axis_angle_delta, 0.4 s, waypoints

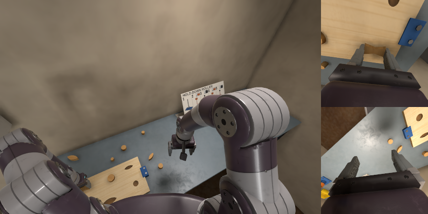R 329 -116 248, 0 0 -100, 0 100 0, 94. L 250 416 35, 1 1 -100, -39 92 0, 55. Base. Camera 22 -3 856, 72 -3 -69, -5 -100 0

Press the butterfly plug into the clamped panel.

right position: 0.1 0.1 0.1; rotation: 0.93 0.38 -0.02 0.1
left position: 0.1 -0.1 0.2; rotation: -0.84 0.55 -0.03 0.7; gripper: 4.5
base: 0.0 0.0 0.0
